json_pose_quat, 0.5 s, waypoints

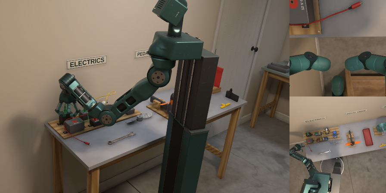R 443 -309 989, 1 -2 -100, 23 97 -1, 25, tips 0 -21 136, 18 10 137, -18 10 137. Base. Camera 687 1133 1773, -39 -82 -41, -91 39 9
{"arm": {"position": [0.443, -0.309, 0.989], "rotation": [0.008, 0.115, 0.993, -0.008], "gripper": 0.025, "thumb": [0.000, -0.021, 0.136], "index": [0.018, 0.010, 0.137], "middle": [-0.018, 0.010, 0.137]}, "base": [0.000, 0.000, 0.000]}

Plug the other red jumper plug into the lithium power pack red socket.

{"arm": {"position": [0.362, -0.313, 0.863], "rotation": [-0.217, 0.171, 0.944, 0.181], "thumb": [0.000, -0.021, 0.137], "index": [0.019, 0.010, 0.136], "middle": [-0.018, 0.011, 0.136]}}
